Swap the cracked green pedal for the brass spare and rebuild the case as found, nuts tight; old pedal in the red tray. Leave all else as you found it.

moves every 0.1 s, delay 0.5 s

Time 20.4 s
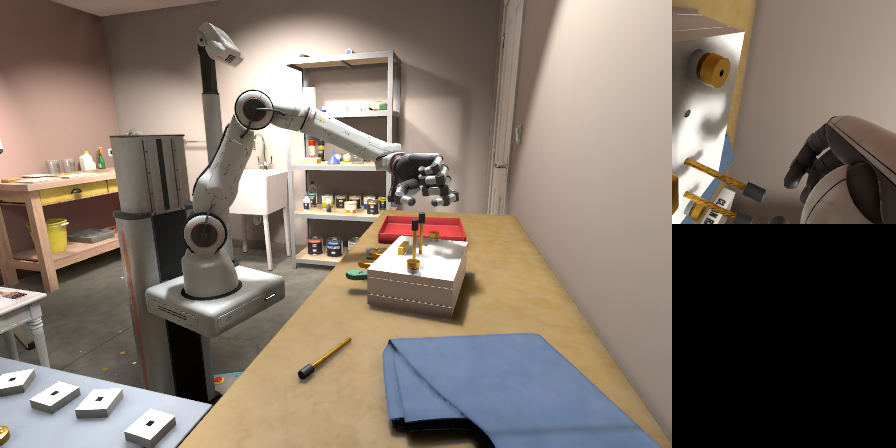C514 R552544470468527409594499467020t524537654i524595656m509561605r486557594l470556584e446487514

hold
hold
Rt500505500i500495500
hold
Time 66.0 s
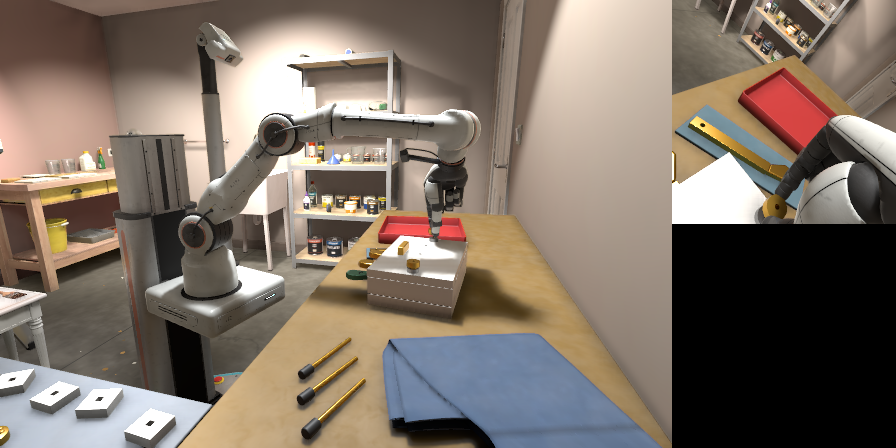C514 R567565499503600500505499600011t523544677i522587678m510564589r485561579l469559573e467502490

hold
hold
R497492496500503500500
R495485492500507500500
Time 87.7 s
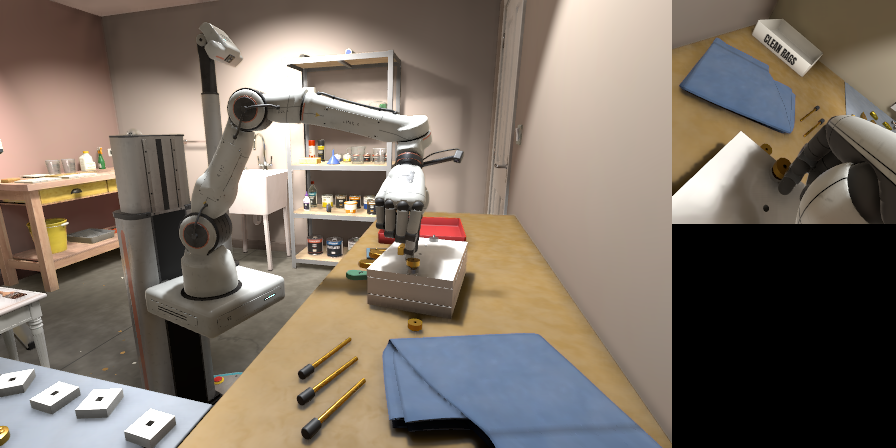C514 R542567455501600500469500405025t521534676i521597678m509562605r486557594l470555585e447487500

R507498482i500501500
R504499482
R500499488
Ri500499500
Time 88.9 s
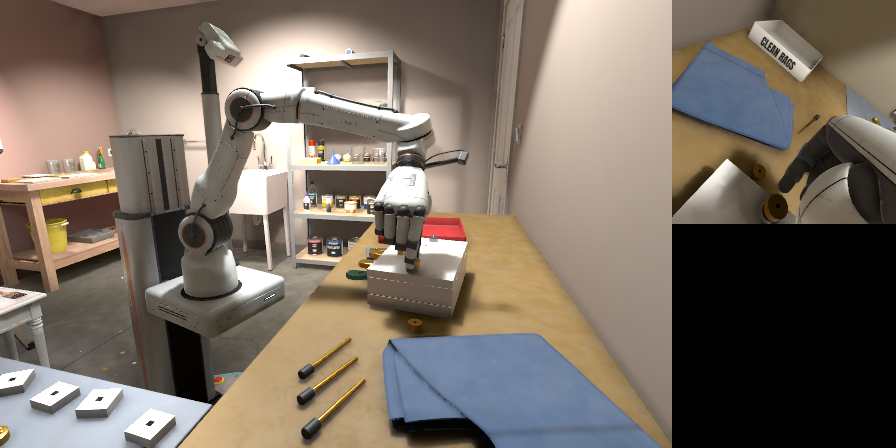C514 R541566441500600500466500406026t521534676i521600678m509562605r486557594l470555585e446487496

R498499500501502500500
hold
hold
Rt500502500i500497500
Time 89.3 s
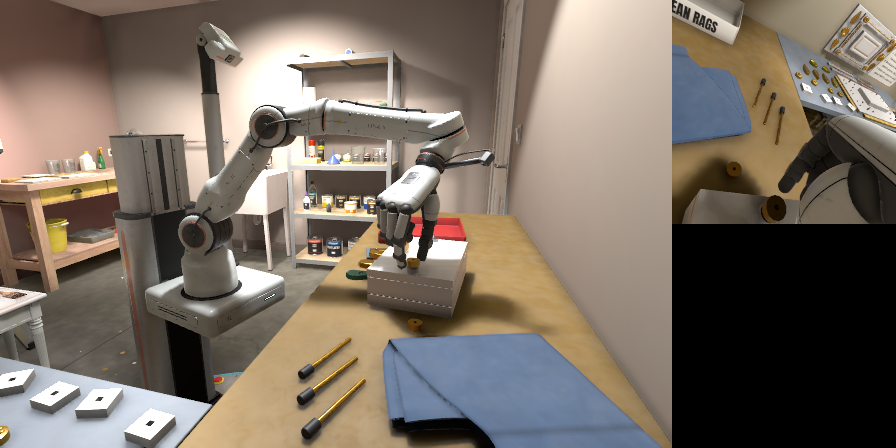C514 R541566442501600499421500438026t521534676i521600678m509562605r486557594l470555585e462497492

Rt500504500i500494500
Rt500504500i500494500
Rt500504500i500494499
Rt500503500i500494499
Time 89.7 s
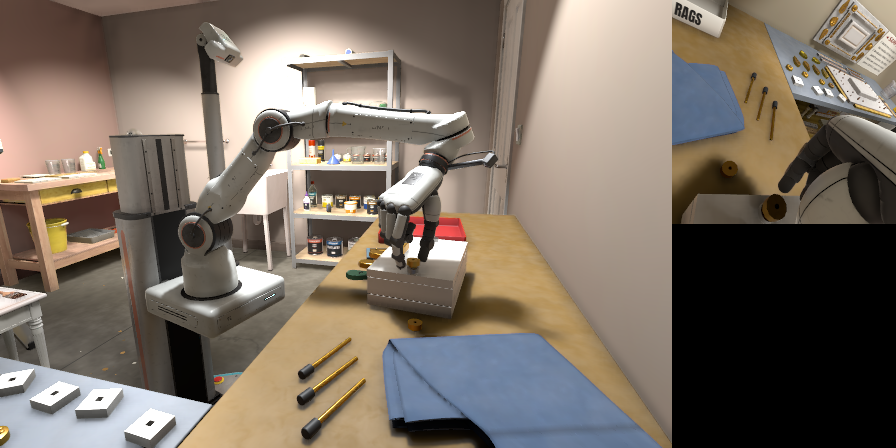C514 R541566442500600500419500442026t521534676i521600678m509562605r486557594l470555585e464499491

Rt500503500i500495500
Rt500503500
Rt500504500i500496500
Rt500504500i501494500
Rt500504500i500499500
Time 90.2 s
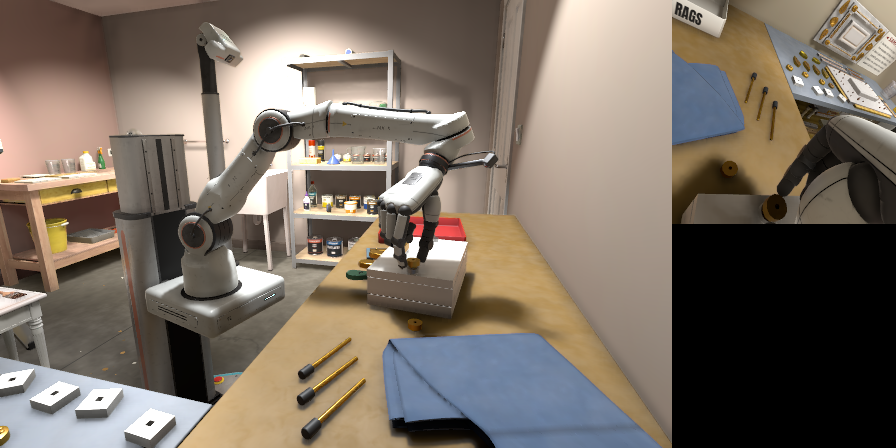C514 R541566442500600500419500441019t521538676i522594678m509562605r486557594l470555585e464499491

Rt500501500i500497499
R499500500t500505499i501493498m500500498r500500498l501500498
Rt501510497i502488496m500499495r500500496l501501496
Rt501512497i502487496r500500496
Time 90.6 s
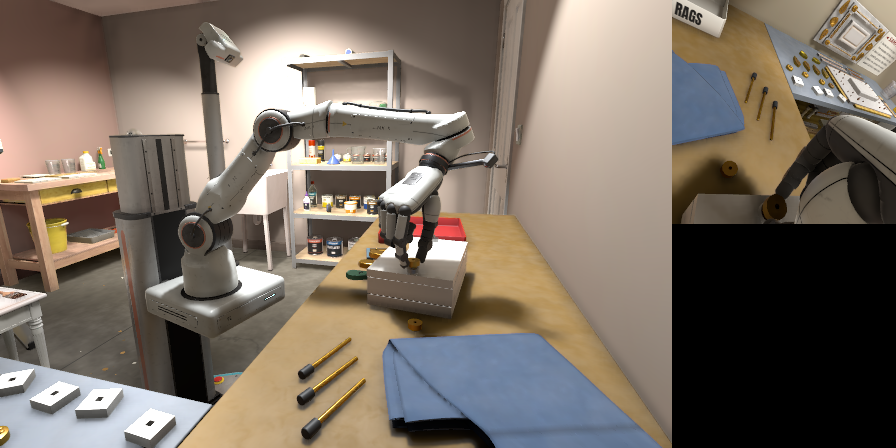C514 R541566442500600500419500441013t522542676i522589678m509562605r486557594l470555585e464499491

Rt501512497i502486496m500500495r500500496l501501496
R499498500m500500495r500500496l501501496
R499497500500498500500r500500496
R499497500500485500500i502487496m500500496r500501496l500501497
R499497499500471500500m500500496r500501496l500500497
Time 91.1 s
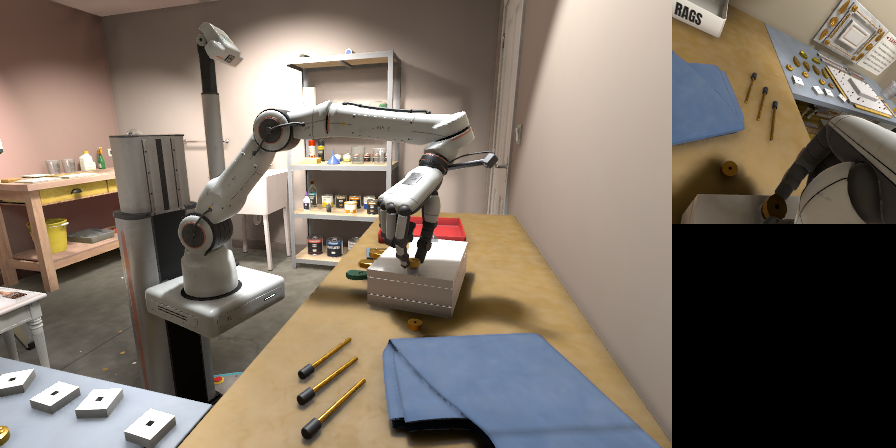C514 R541567442500600500419500442009t522544676i522587678m509562602r486557591l470556582e464499491

R499497500500463499500
R499497500500458499500m500500496r499501496l500501497
R499497500500456499500
R499497500500455498500m500501497r499501497l500501498
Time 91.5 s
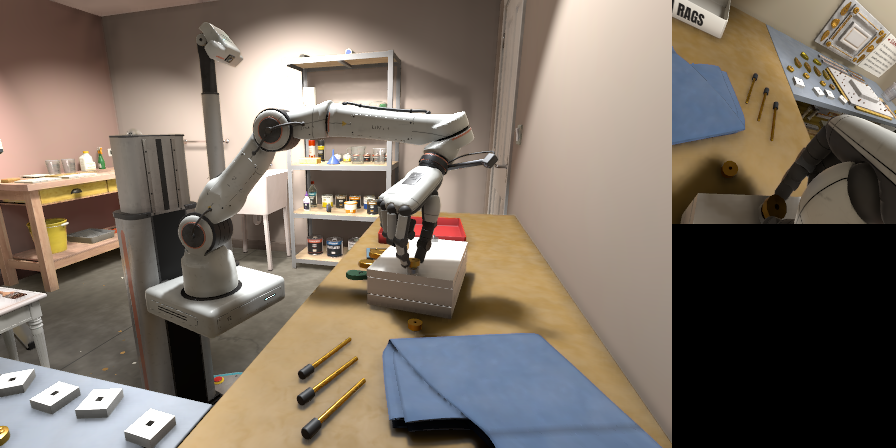C514 R541566442500600500421500438009t522544676i522587678m509562597r486557586l471557578e464499491

R499497500500454498500m500502498r500502498l500501499
R499497501500454498500
R499497501500456498500
R499497501500460498500
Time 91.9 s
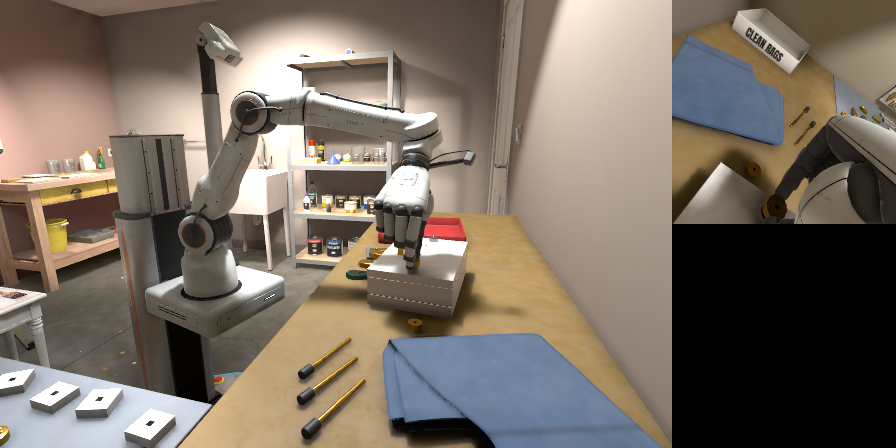C514 R541566441499600501467500406009t522544676i522587678m509562592r486558582l470558574e450489495

R499497502500468498500
R499497502500473498500
R499497502501475498500
R499497501501475498500
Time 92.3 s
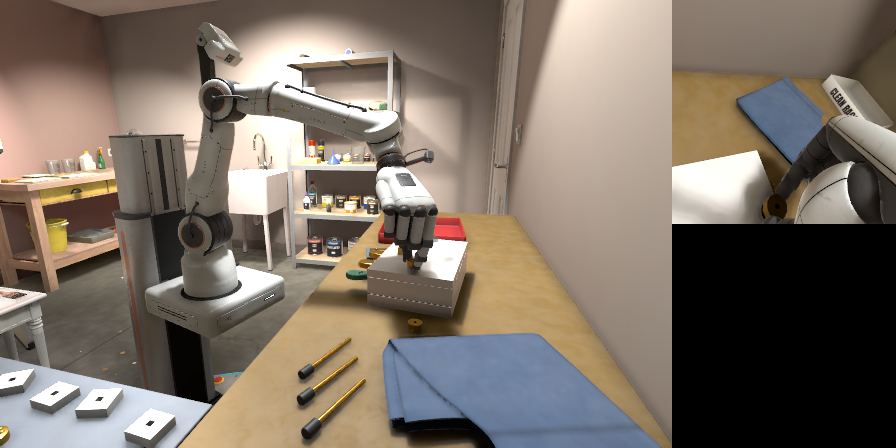C514 R541566441498600501535501406010t522545676i522588678m510564590r486560580l469559573e431481498

R499497501501476499500
R499497502501477499500
R499497502501477499500
R499497502501477499500
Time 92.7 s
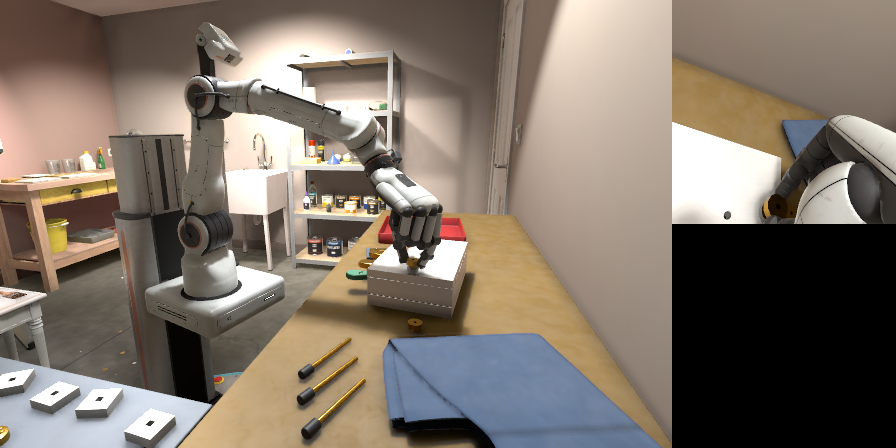C514 R541566441499600499574500433010t521545676i522588678m510564590r486560580l469559573e421479499

R499497502502476499500
R499497502502474499500
R499497502501473499500
R499497502501472500500
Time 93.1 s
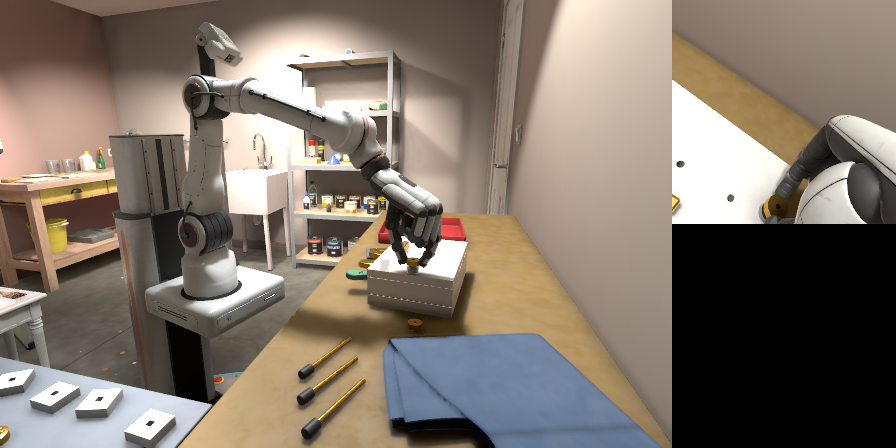C514 R541566441499600499593500464010t520545676i522588678m510564590r486560580l469559573e421479498

R499497503502468500500
R499497503502464500500t504510497i502485496m500500499r499501499
R499497502502462500500
R499497502502459501500
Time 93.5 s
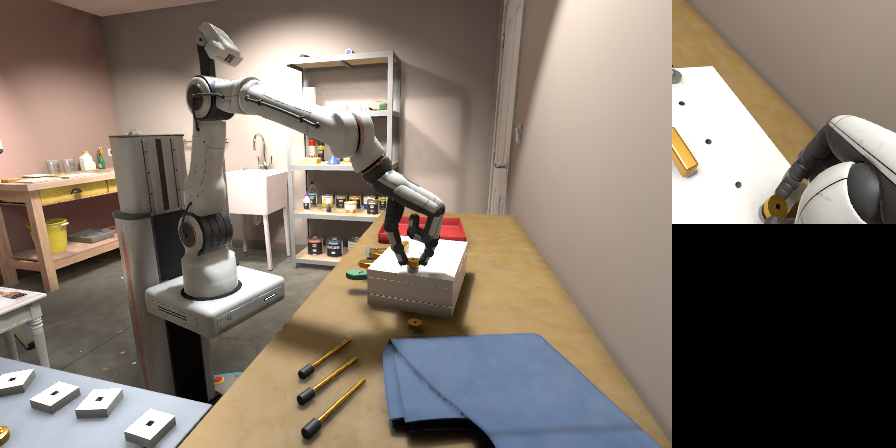C514 R541566441500600499600500501010t520545676i522588678m510564590r486560580l469559573e424480494

R498497502501457501500
R498497503501458501500
R498497502501459502500
R498497502502469502500
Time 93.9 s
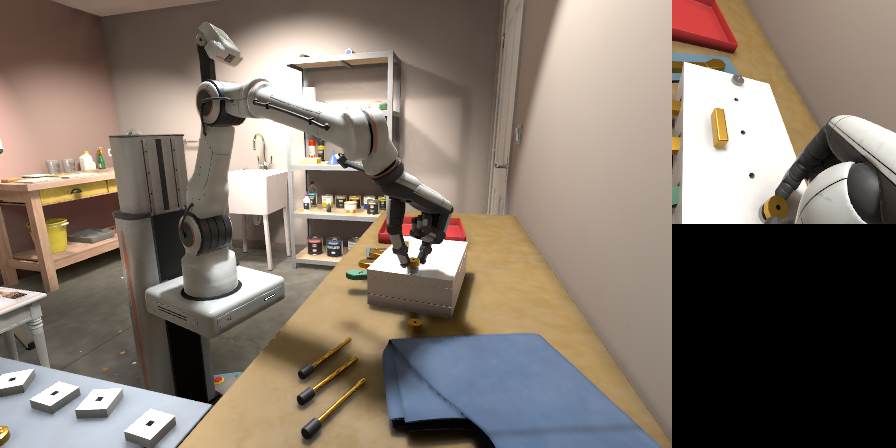C514 R542566441501600498587500549010t520544676i522587678m510564589r486560579l469559572e433483485

R498497502502485502500
Rt503513497i502488497r500501500
hold
hold
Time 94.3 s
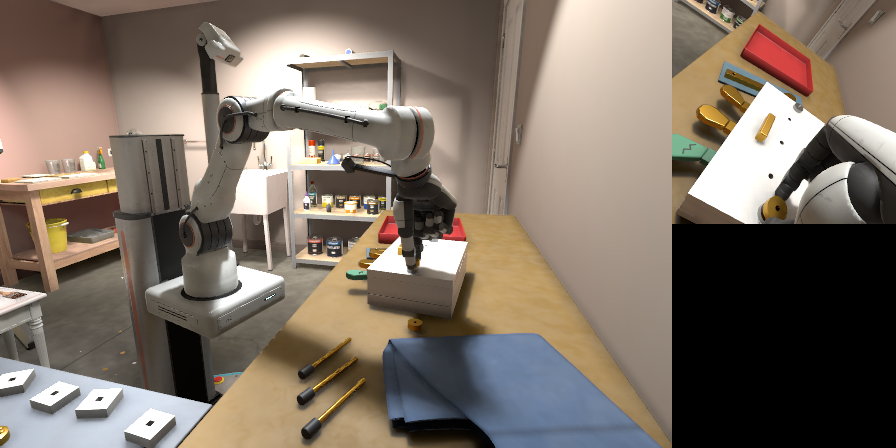C514 R542566441502600498541501591011t521543676i522586678m510564589r485561579l469559572e447493474

R497499501t502507498i501494498
R497501501t500500499i500500499r500499500
Rt500499500i500501500
Rt501498500i500502500
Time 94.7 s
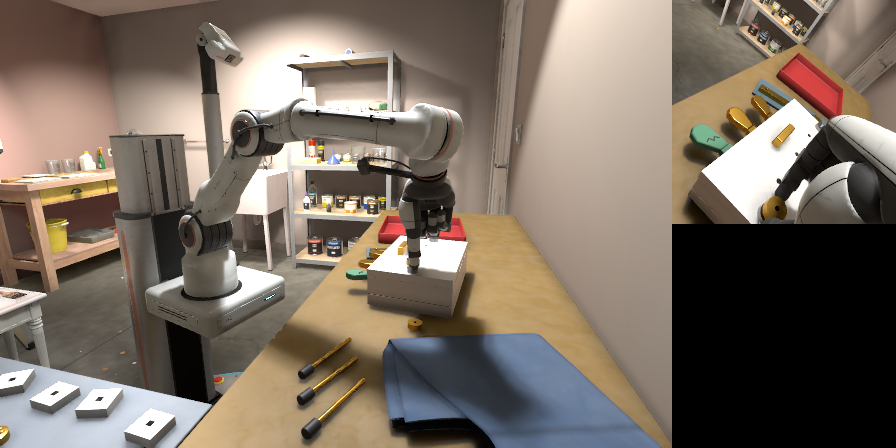C514 R542566442501600500520500598011t521543677i522586678m510564589r486561579l469559572e456501469

Rt501498500i500502500
Rt501498500i499503500
Rt500493500i499509500m500499506r500498503l500499502
Rt500493500i499510500r500498509l501497507
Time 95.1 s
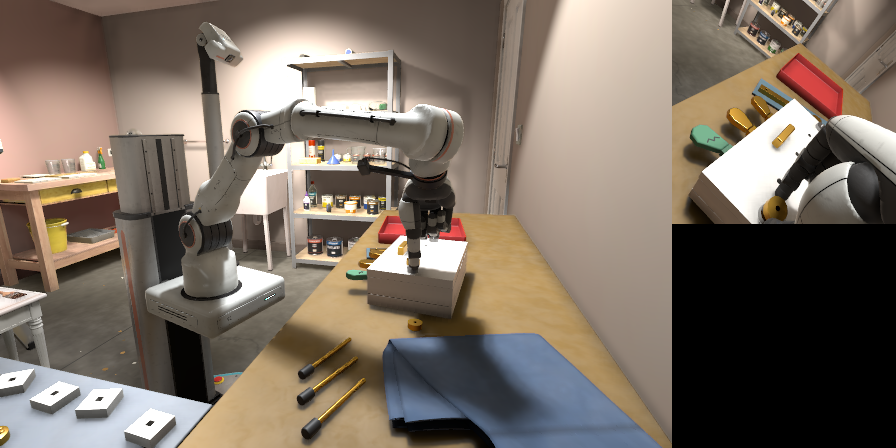C514 R542566442501600500521500598013t520542676i522587678m510564589r486560580l469559573e456501469

Rt500496500m499498511l500499506
R499499500500505500500i500503500m499500506r500499505l500499503
R499499500500520500500m499501506r500500503l501498504
R499498500499534500500m500500503r500500503l502498504
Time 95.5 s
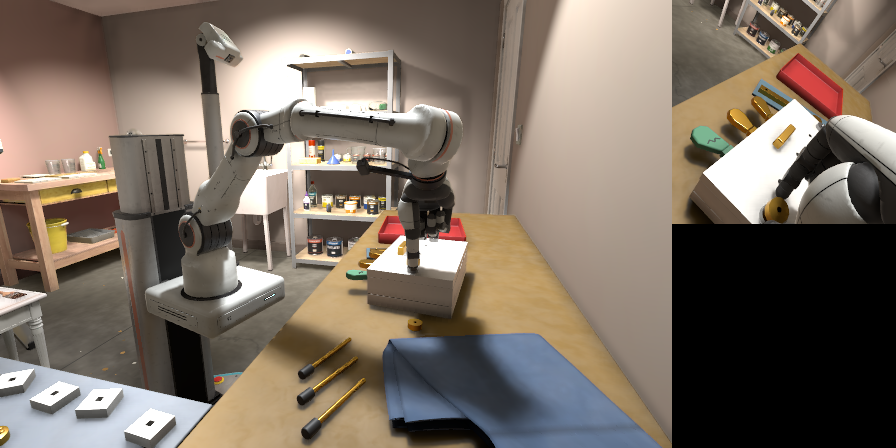C514 R541566442500600500521500598017t521539676i521590678m510564589r486560580l469559573e456501469

R498498500499541499500m500500503r500500503
R498498500499544498500m500500503r500500503l500500503
R498498500499545498500m500500503r500500503
R499498500499542498500m500500503
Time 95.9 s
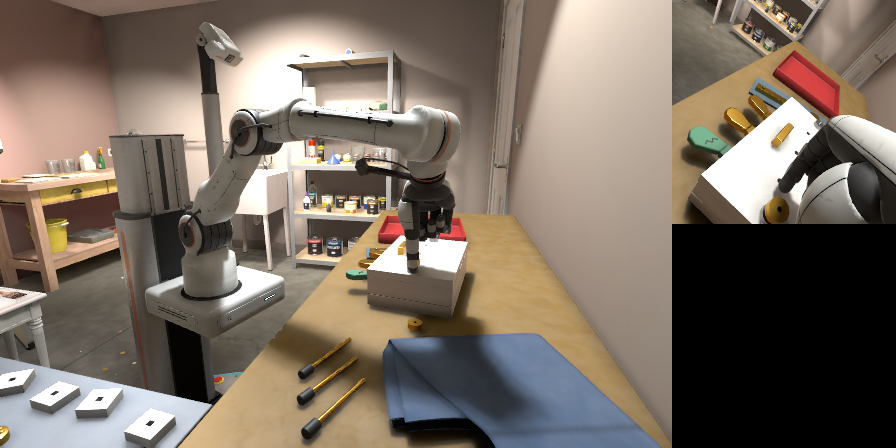C514 R542567442500600500528500596026t521534676i521600678m509562599r486558588l469557579e455500469

R499498500499538498500
R499498500499535499500
R499498500499531499500
R499498500498527499500
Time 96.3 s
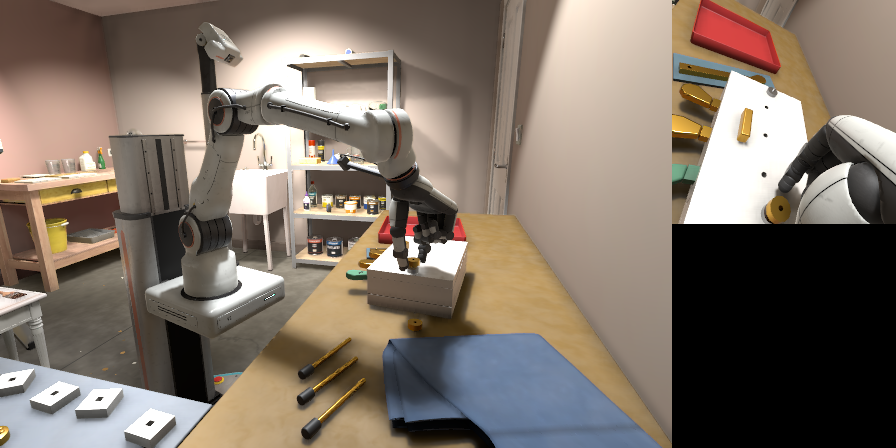C514 R541567442499600500579501562026t521534676i521600678m509562603r486557592l470555584e441488478

R498498500498525499500
R498498501498524499500
R499499501499524500500
R499499500499523500500
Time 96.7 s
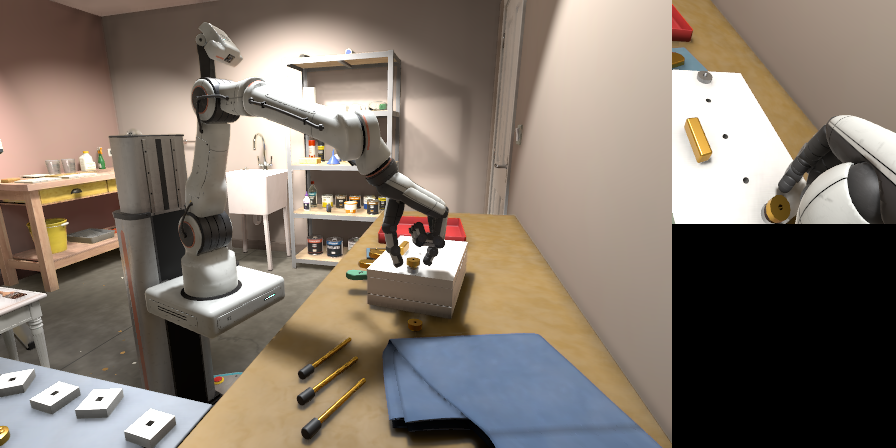C514 R542567441499600501599501510026t521534676i521600678m509562605r486558594l469555585e429481490

R499499500499523500500
R499498501499523500500
R500498500498523500500
R500499500498525501500
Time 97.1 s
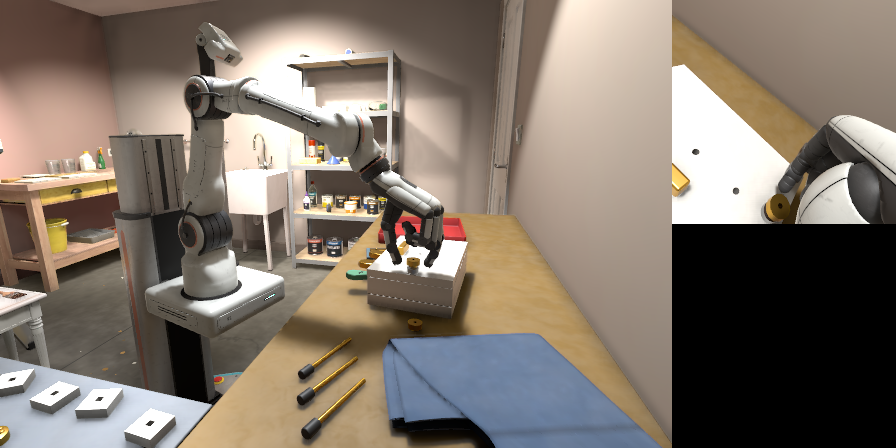C514 R541566441500600501596500472026t521534676i521600678m509562605r486558594l469555585e422479496

R499500500499527501500
R499499500499528500500
R499498499499530500500
R499499500499537501500
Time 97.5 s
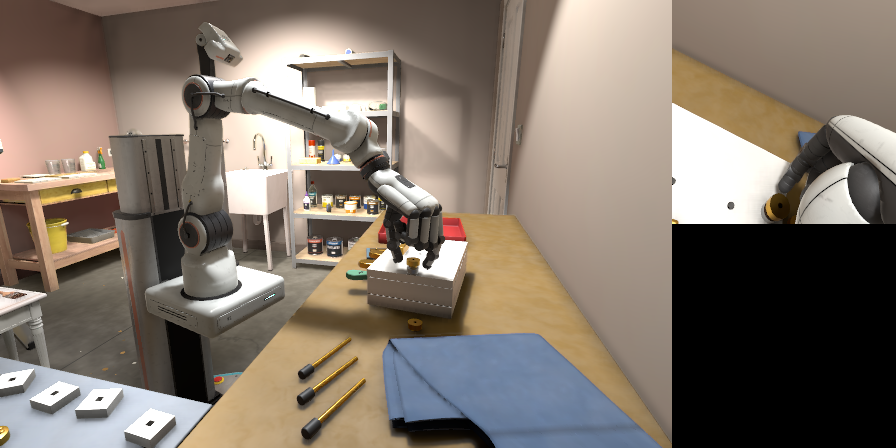C514 R541566441501600501580500441026t521534676i521600678m509562605r486558594l469555585e420478499

R500499500499544502500
R500499500499546502500
R499500500500546501500
R499501501500537501500
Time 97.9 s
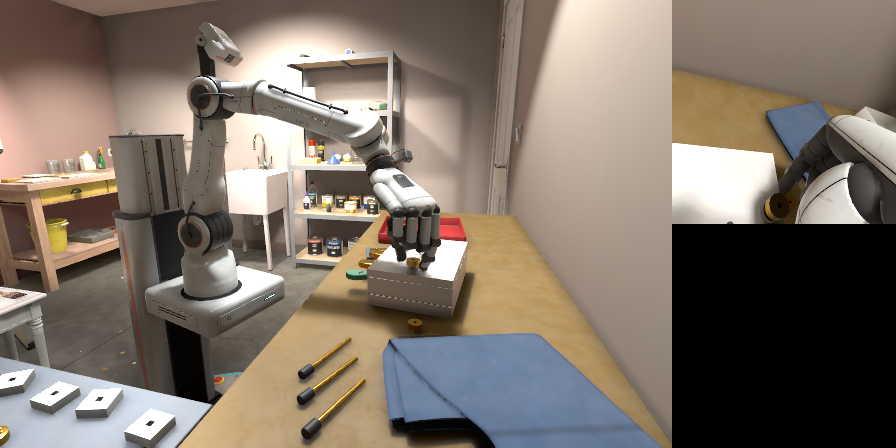C514 R541566442501600501550500414026t521534676i521600678m509562605r486558594l469555585e423479499

R499500501500519502500
R499500500500505502500
hold
R499499500
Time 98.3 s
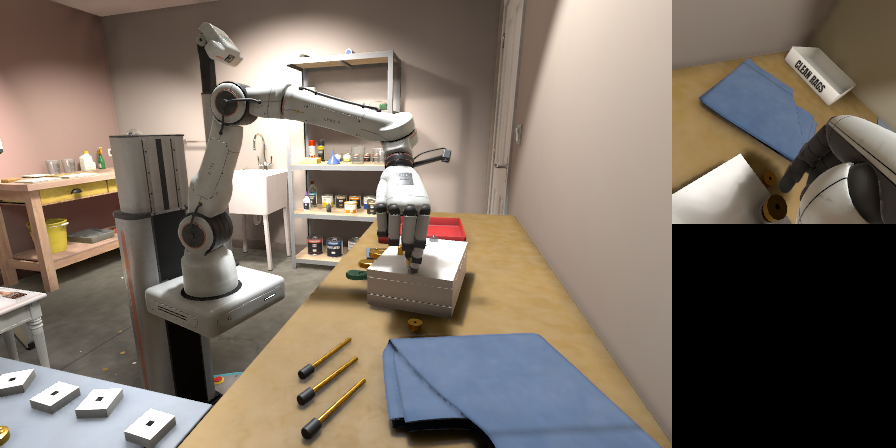C514 R541566441501600500487500401026t521534676i521600678m509562605r486558594l469555585e438483498

R499499500500500500500t500505500i500493499
hold
Ri500494500
Rt500504500i500496500
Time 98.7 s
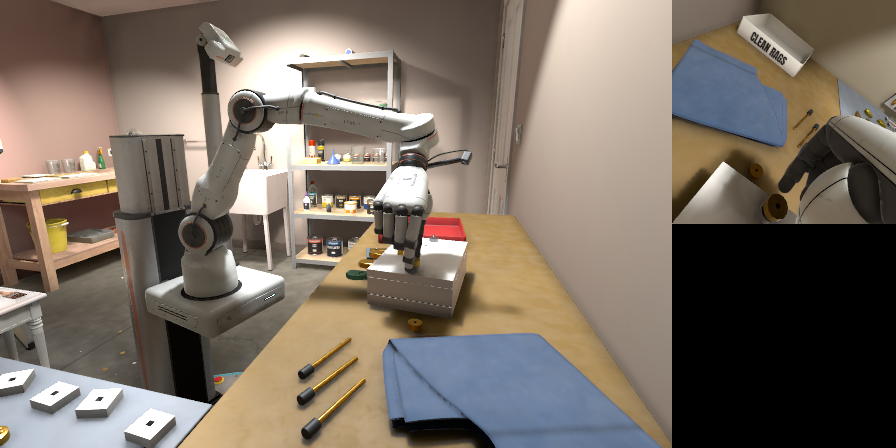C514 R541567442500600500462500407026t521534676i521600678m509562605r486558594l469555585e448488496

Ri500496500
Rt500504500i500495500
Rt500504500i500495500
Rt500504500i500499500
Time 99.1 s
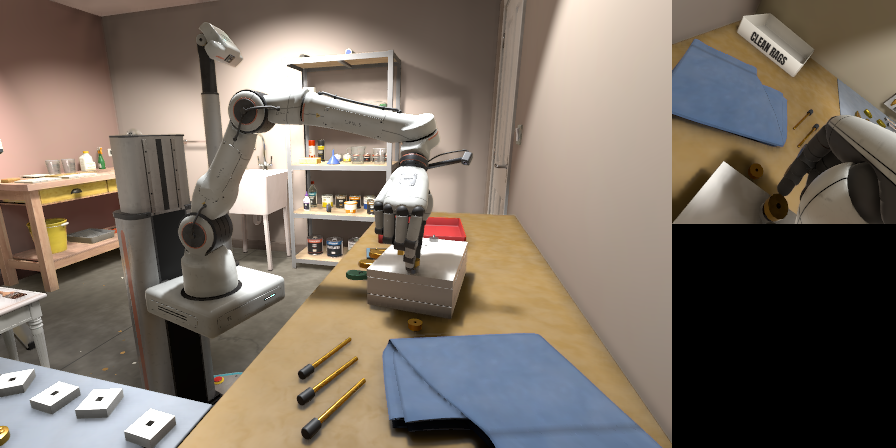C514 R541567442500600500462500407019t521538676i521594678m509562605r486558594l469555585e449488496

Rt500504500
Rt500503499i500495499r500500499
Rt500507498i501489497m500500496r500500496l501501497
Rt501511497i502485496l501501496
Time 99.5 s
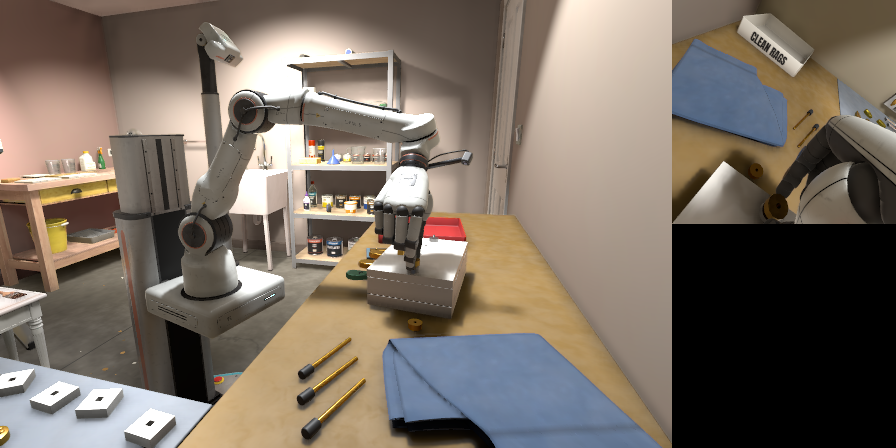C514 R541567442500600500462500407013t521542677i522590678m509562605r486558594l469555585e449488496

R498498500m500500495r500500496
Rt501511497m500500495r500500496l501501496
R499497500500491500500t501512497r500500496
R499497500500473500500m500500496r500501496l501501497
R499497500500459499500m500500496r500501496l500501497
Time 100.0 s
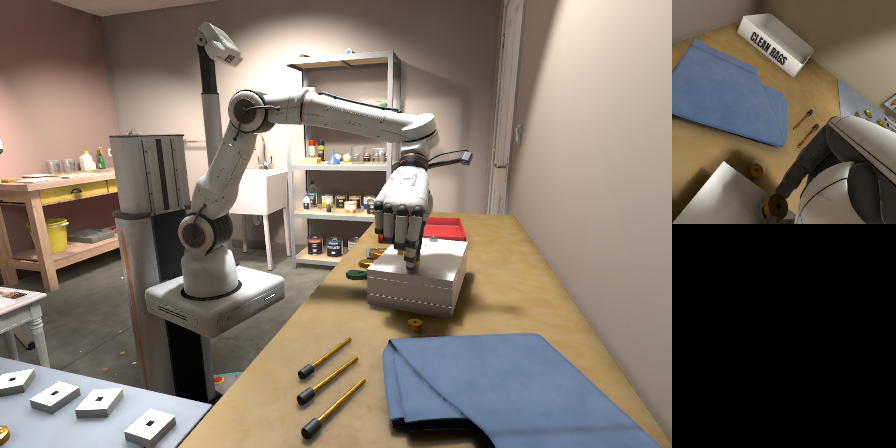C514 R541567441500600500462500407010t521544676i522589678m509562603r486558592l470556583e449488496

R499496500501453499500
R499497500501453499500m500500496r499501496l500501497
R499497500500458498500t500511497m500500496r499501496l500501497
R499497501500466497500
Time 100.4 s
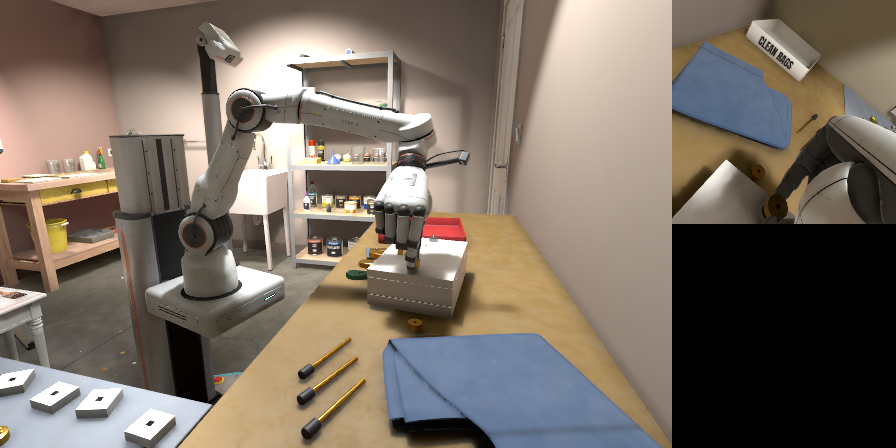C514 R541566441499600500473500404009t522545676i522588678m509562598r486558587l470557578e447487496

R499497501500469498500m500501497r500502498l500501498
R499497501501471498500
R499497501501474498500
R499497501501476498500
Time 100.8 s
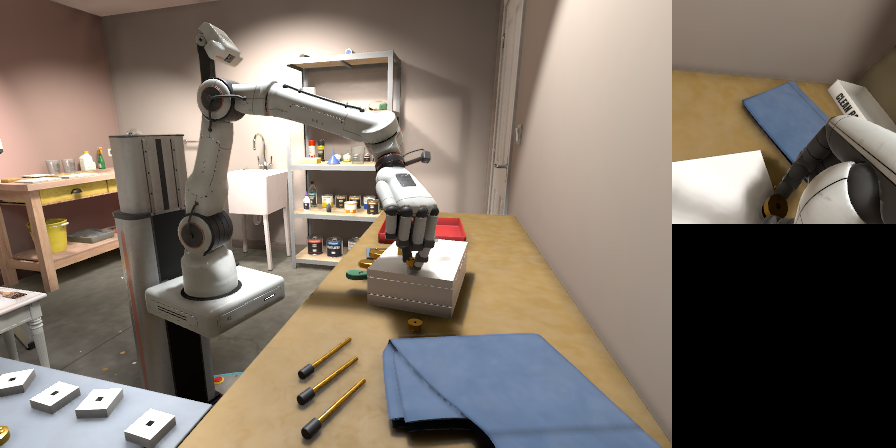C514 R541566441498600500539501408009t522545676i522588678m509563593r486559582l470558575e429480499

R499497502501477499500
R499498501501477499500
R499499500501477499500
R499498500501477499500
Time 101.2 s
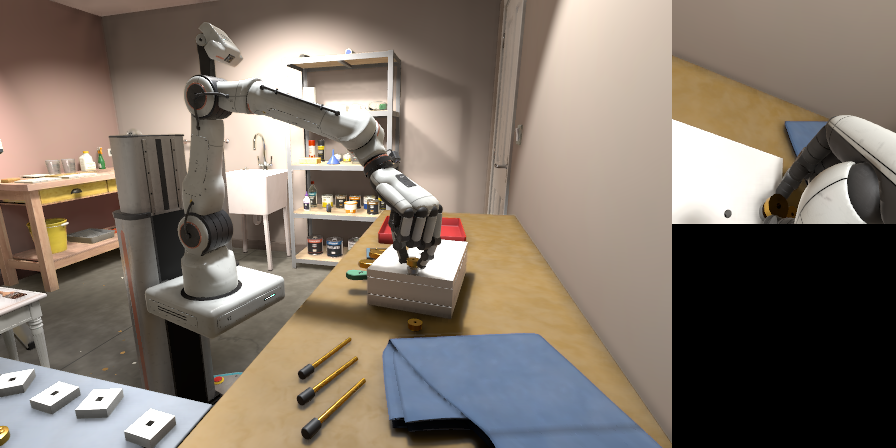C514 R541566441499600500576501435010t521545676i522589678m509564589r486560580l469560572e421479499

R500499501501476499500
R500499501501476499500
R499499500501475500500
R499499500501471500500
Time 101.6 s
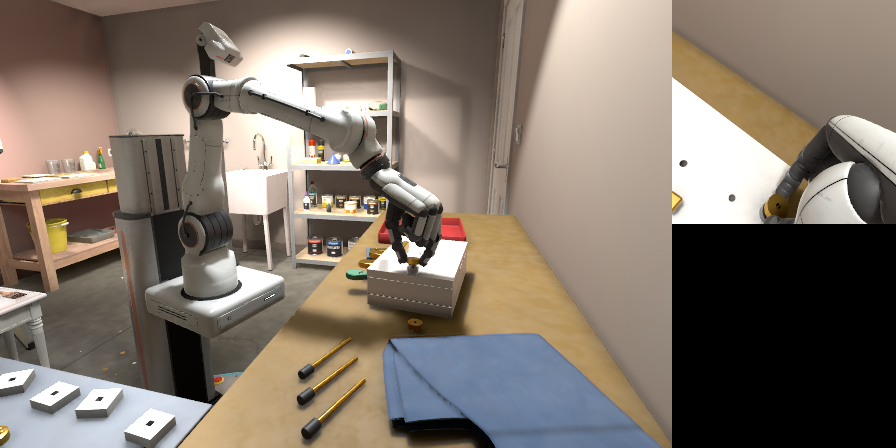C514 R541566441500600499594500466010t521545676i522589678m509564589r486561580l469560572e421479498

R499499500501467500500
R499499500501464500500
R499500501501461500500
R499500500501458501500
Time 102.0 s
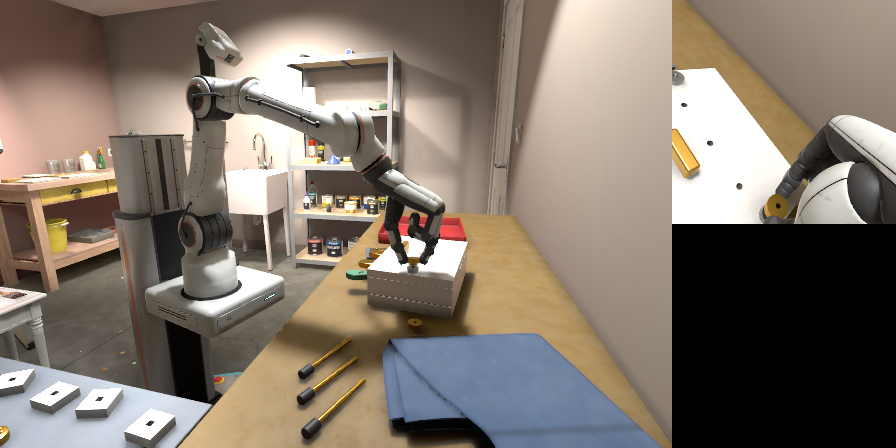C514 R542566442500600499600500502010t521545676i522588678m509564589r486561580l469560572e424480494

R499500500501457501500
R499500500501458502500
R499500500501466502500
R499500500501483502500
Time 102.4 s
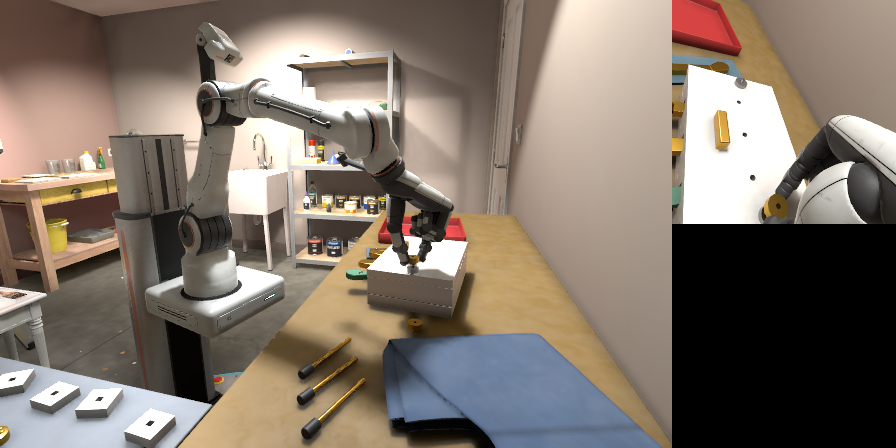C514 R542565442501600499586500551010t521545676i522588678m509564589r486561580l469560572e433483485

hold
hold
hold
R498492500500502501500
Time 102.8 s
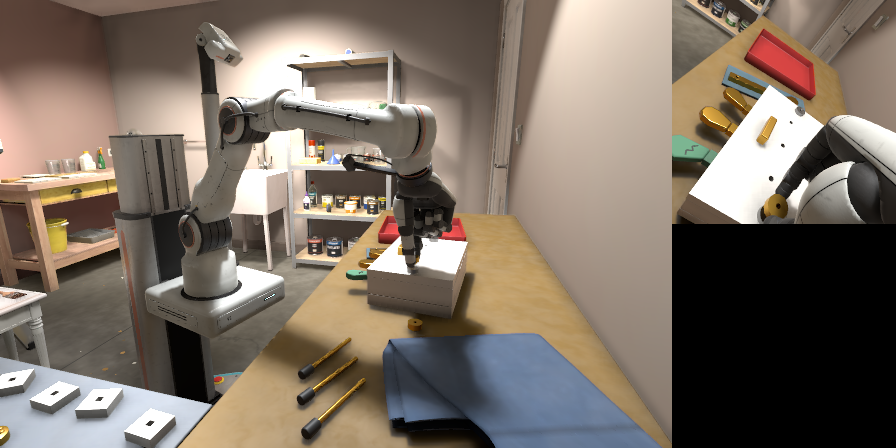C514 R542565442502600499539500592010t521545676i522588678m509564589r486561580l469560572e448494473

R496484499500506500500
R493486498500511500500
R491495497500516500500
R491499496500518500500
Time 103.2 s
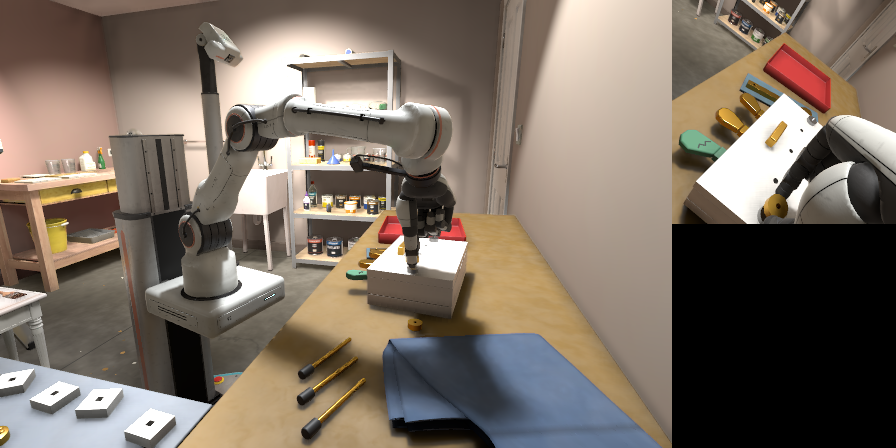C514 R542565442501600500531500595010t521545676i522588678m509564589r486561580l469560572e453498471

R490499497500518499500
R490499497500518499500
R490498497499518499500
R491498497499518500500
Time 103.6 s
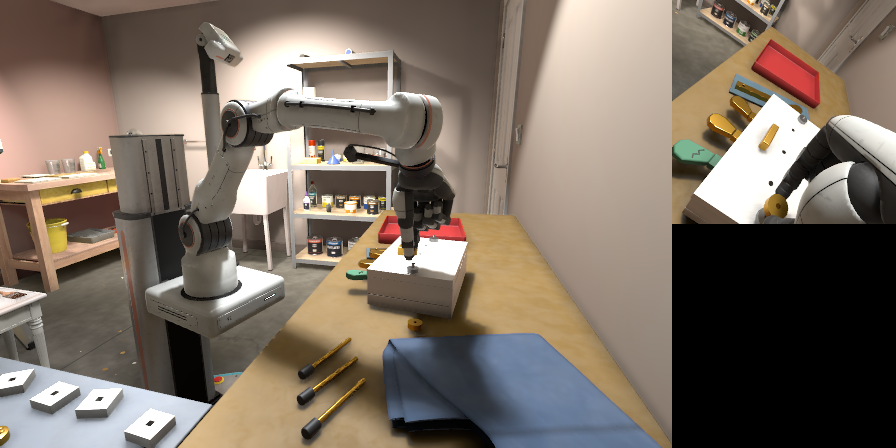C514 R540561441500600500543500590010t521545676i522588678m509564589r486561580l469560572e450495472

R491499497500518500500
R490499497500518499500
R490498497499518499500
R491498497499517500500
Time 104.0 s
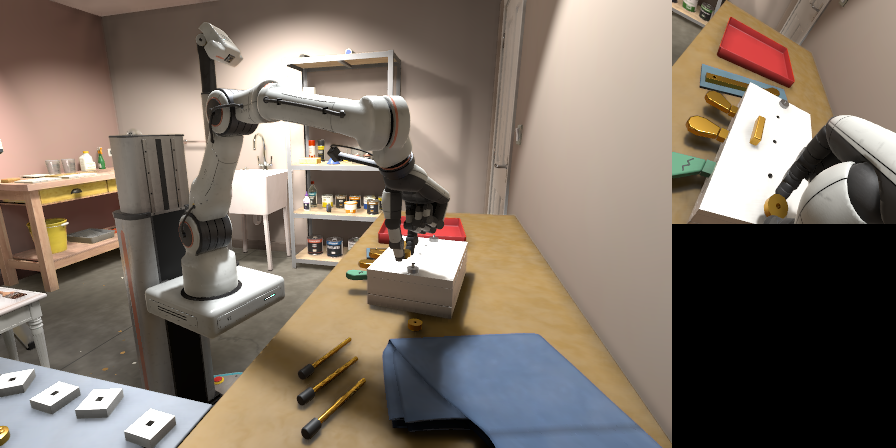C514 R536561440500600500566500575010t521545676i522588678m509564589r486561580l469560572e441489477

R491499497499517500500
R490499497499518499500
R491498498499518499500
R491498497499518500500
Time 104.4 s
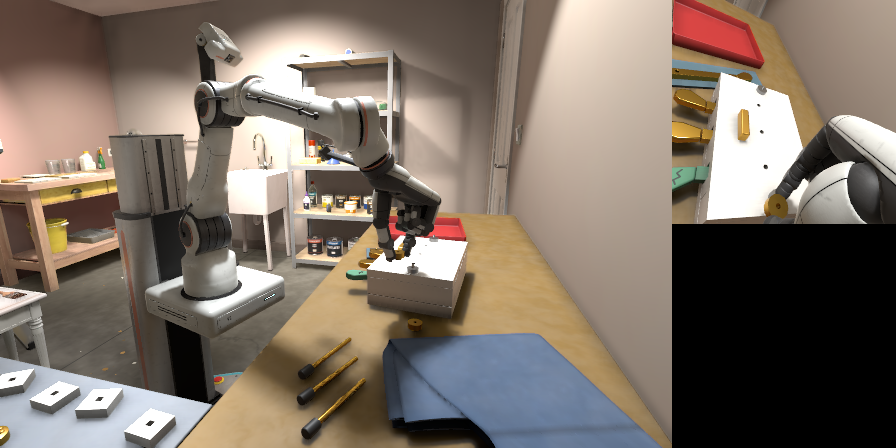C514 R533561438500600501584500554010t521545676i522588678m509564589r486561580l469560572e432484483

R491499497499518500500
R490499498499518500500
R491499498499517500500
R491498497499517500500
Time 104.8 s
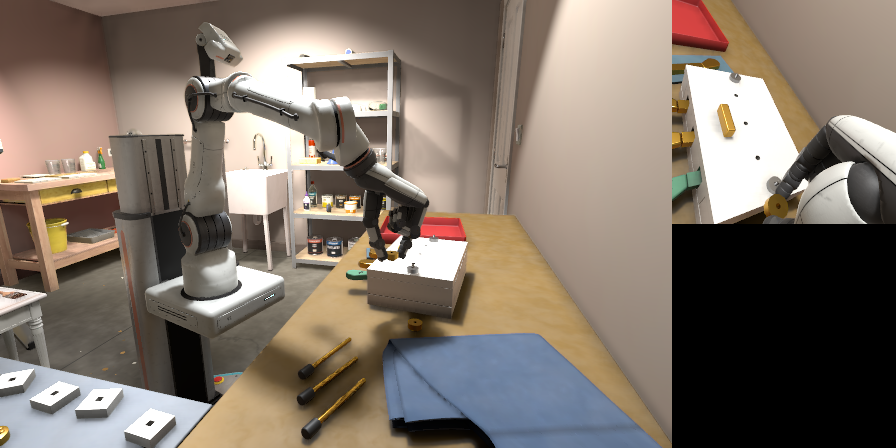C514 R529561437500600500596499529010t521545676i522588678m509564589r486561580l469560572e424480489

R491499497499518500500
R491499497499518500500
R491501497500518500500
R491506497500518501500
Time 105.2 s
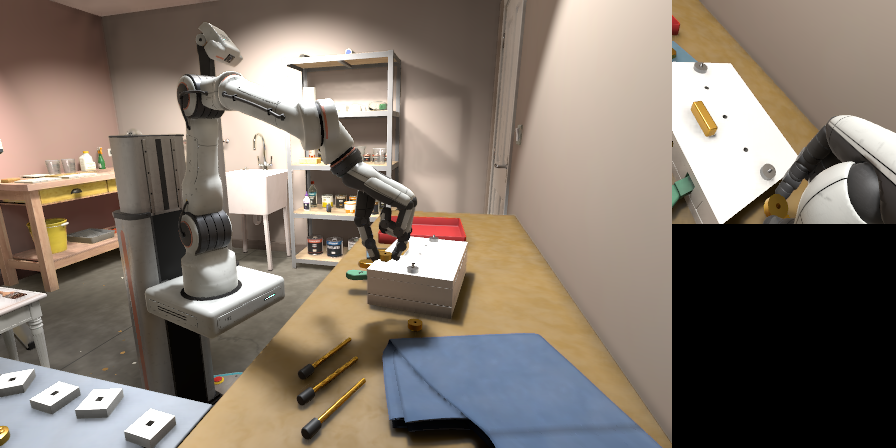C514 R525561435500600500600500502010t521545676i522588678m509564589r486561580l469560572e417478496

R491514497499518501500
R492528498499516500500
R493540499499513500500
R495544499499509500500
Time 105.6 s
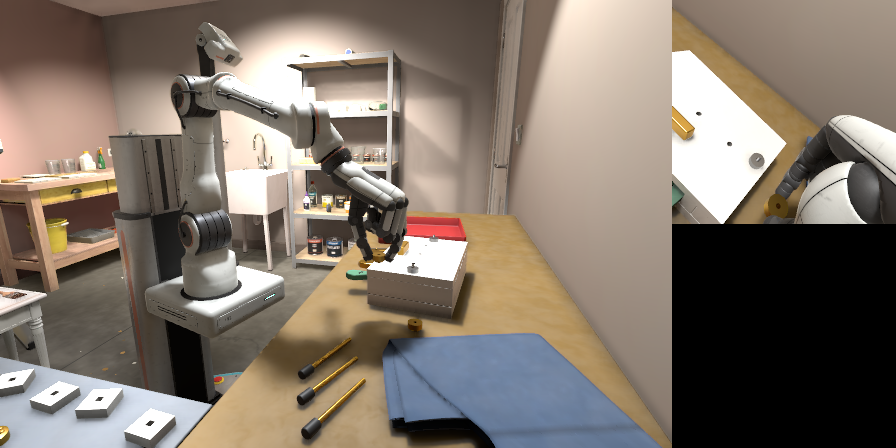C514 R522561434501600500597499475010t521545676i522588678m509564589r486561580l469560572e411477502

R497540499499505500500
R498532500
R499524500
R499516500500500500500
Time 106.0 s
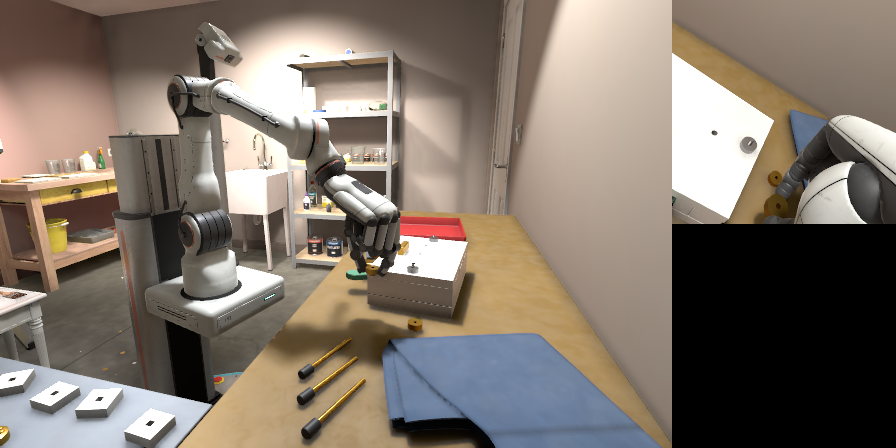C514 R518570433501600500587499451010t521545676i522588678m509564589r486561580l469560572e408477505

R499512500
R499505500
hold
hold
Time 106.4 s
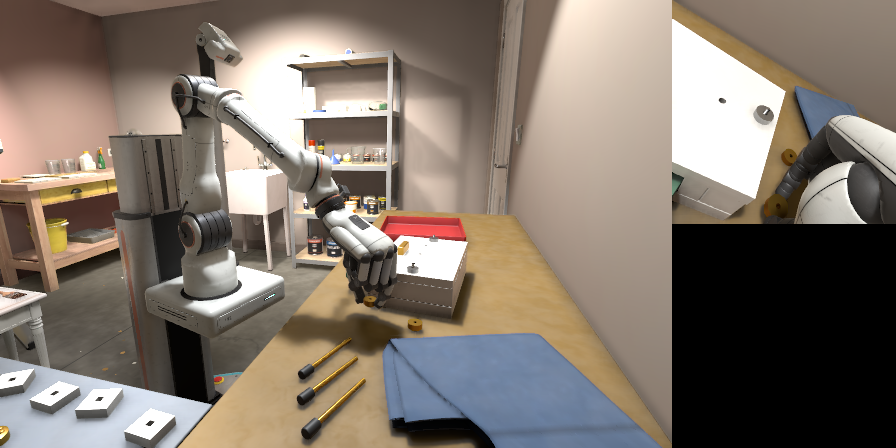C514 R518586432500600500584499445010t521545676i522588678m509564589r486561580l469560572e411477502

hold
hold
hold
R500499500
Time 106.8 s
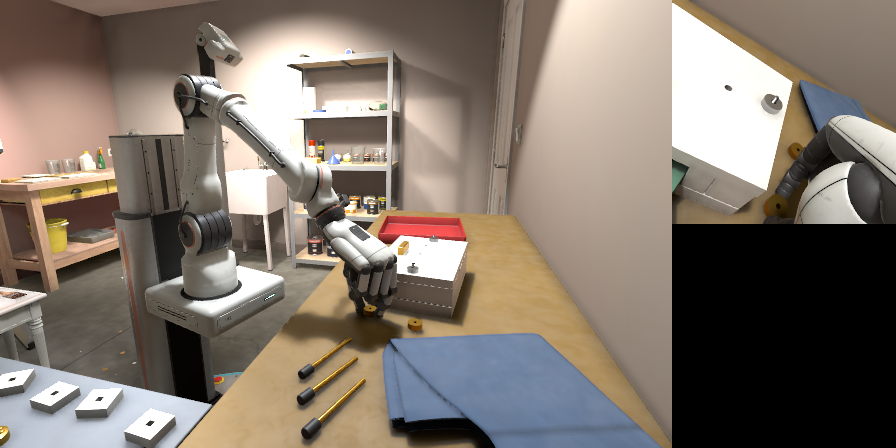C514 R518591432500600500584500445010t521545676i522588678m509564589r486561580l469560572e414478500

hold
R500499500
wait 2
Rt500508498i501490498
Rt500503499i500497499
Rt500499500i500501500
Rt500499500
Rt500498500i500502500
Rt500498500i500502500
Rt500495500i500505500m500499503r500499502l500499502
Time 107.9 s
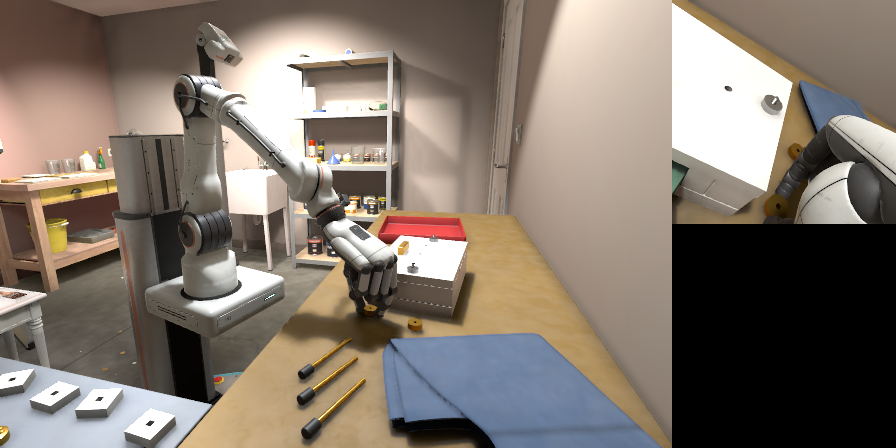C514 R518590432500600500584500445010t521545676i522588678m509563589r486561580l469560572e414478500

Rm500500503r500498506
Rm500499510r500498505l501497507
Rm500499506r500498509l501498504
R499498500l501498507
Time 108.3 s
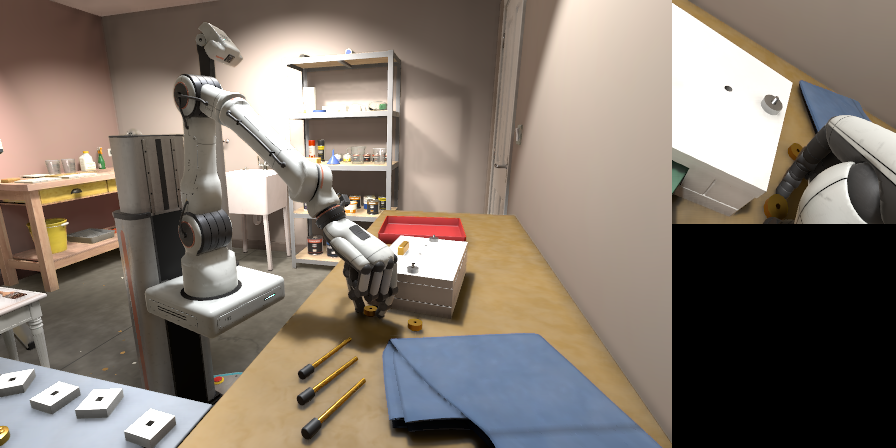C514 R518590432500600500584500445013t521543677i522590678m509563589r486561580l469560572e414478500

R499490500m499498505r500499506l501499506
R499481500
R499475500m500499505r500500502
R499475500m500501503r500500502l500500501
